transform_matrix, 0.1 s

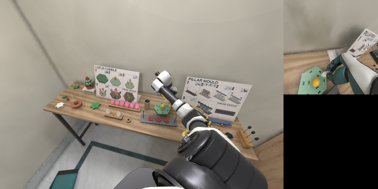R 377 -624 145, 2 12 -99, -23 -96 -12, 0, tips 14 37 124, 25 51 125, 6 54 125, -11 43 56, -22 42 51. Base. Head -42 42. Camera 53 -61 728, 55 -49 -68, -66 -75 0
matrix: 0.972 -0.235 0.024 0.377 -0.236 -0.964 0.121 -0.624 -0.005 -0.124 -0.992 0.145; gripper: 0.000; thumb: 0.014 0.037 0.124; index: 0.025 0.051 0.125; middle: 0.006 0.054 0.125; ring: -0.011 0.043 0.056; little: -0.022 0.042 0.051
base: 0.000 0.000 0.000
head: -0.725 0.738

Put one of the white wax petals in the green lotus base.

matrix: 0.965 -0.261 0.015 0.376 -0.261 -0.958 0.121 -0.626 -0.018 -0.121 -0.993 0.138; thumb: 0.017 0.052 0.119; index: 0.022 0.042 0.121; middle: 0.005 0.047 0.122; ring: -0.011 0.044 0.055; little: -0.021 0.041 0.051
base: 0.000 0.000 0.001
head: -0.722 0.738
